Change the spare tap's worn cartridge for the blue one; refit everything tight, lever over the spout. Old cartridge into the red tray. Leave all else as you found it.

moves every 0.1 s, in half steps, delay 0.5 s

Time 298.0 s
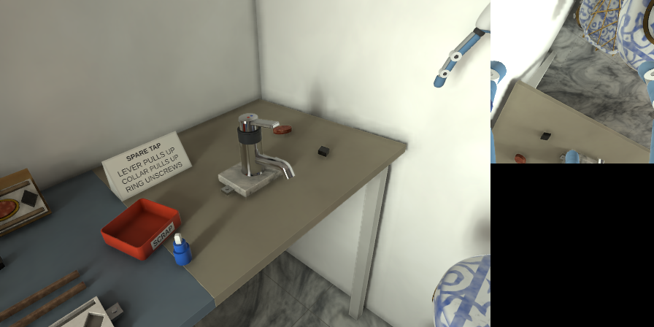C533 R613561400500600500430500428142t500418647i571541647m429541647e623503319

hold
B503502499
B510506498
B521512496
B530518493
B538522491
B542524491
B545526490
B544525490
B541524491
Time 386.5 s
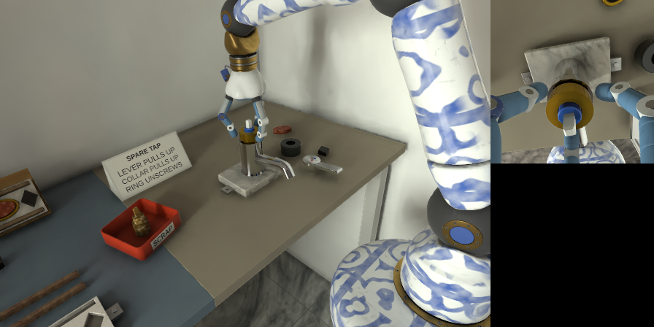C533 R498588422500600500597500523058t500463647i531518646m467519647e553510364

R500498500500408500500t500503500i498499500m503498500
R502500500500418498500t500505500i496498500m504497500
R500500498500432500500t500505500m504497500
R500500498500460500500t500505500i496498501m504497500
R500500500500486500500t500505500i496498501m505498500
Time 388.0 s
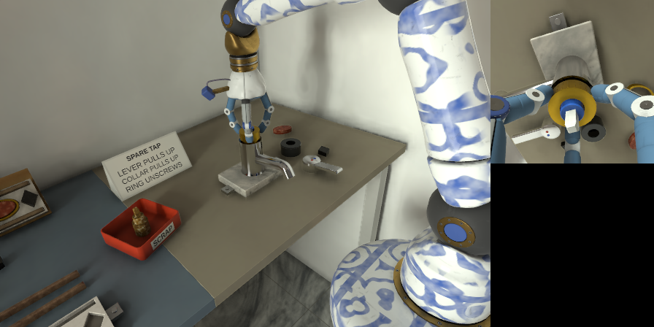C533 R498588421500600500518500598043t500470647i526515647m476514646e555510365

R502502500500580500500
R501502502500560500500
R501502502500542500500i477487489m520486489
R502500500500524500500
hold
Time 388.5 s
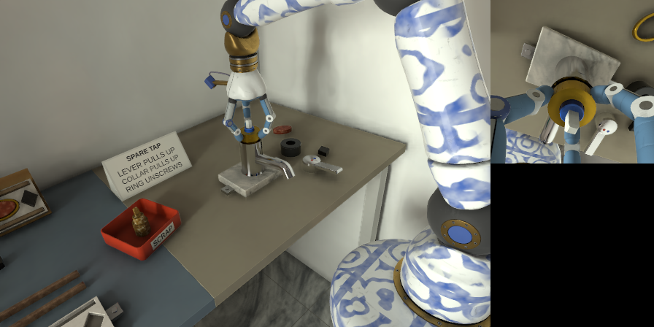C533 R498588421500600500589500545042t500470647i526515646m476514646e554510363

hold
R501502502500516500500
R501502502500536500500
R502502500500558500500i479486490m522487489
R502502500500572498500
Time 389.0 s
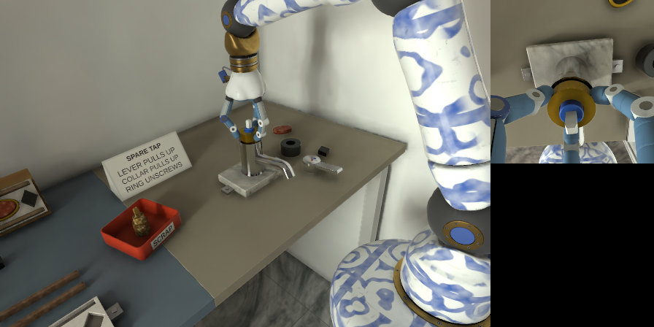C533 R498588421500600500599500512043t500470647i525515646m475513646e553510363

R502502500500562498500
R501502502500542500500
R501502502500520500500
hold
hold
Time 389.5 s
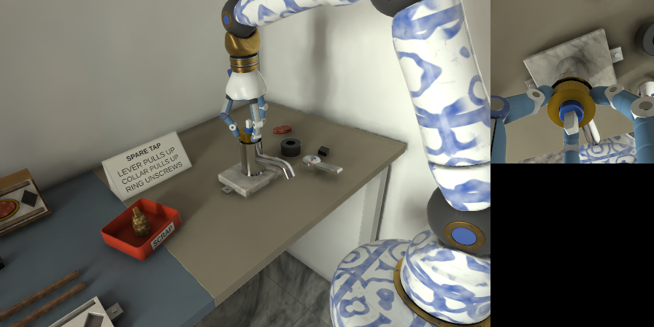C533 R498588421500600500596500473043t500469647i525515646m475513646e552510362

Rt500515495i483490493m516489493
R503504503t500505498i494496498m506496498
R503504503500498500500t500499500i501500500m499500500
R501504502500492500500t500499500i501501500m499501500
R501504502500482500500t500499500i502501500m499501500
R501502502500470498500t500498500i502501500m499501500
R500500500500452498500t500495500i505503500m495504500
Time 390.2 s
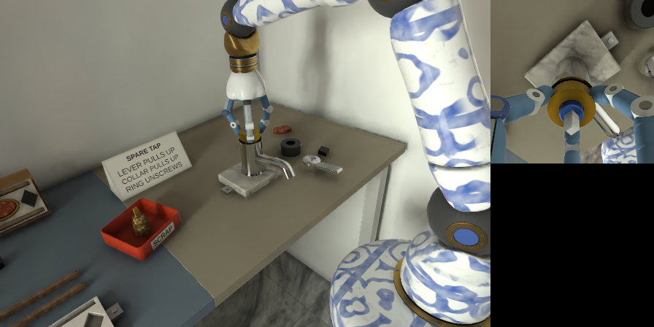C533 R498588421500600500589500455043t500469647i526514646m475514646e552510361

R500498500500434500500t500495500m495504500
R500498500500418500500t500498500
R500498500500410500500
R500498500500406500500
R500498500500406500500
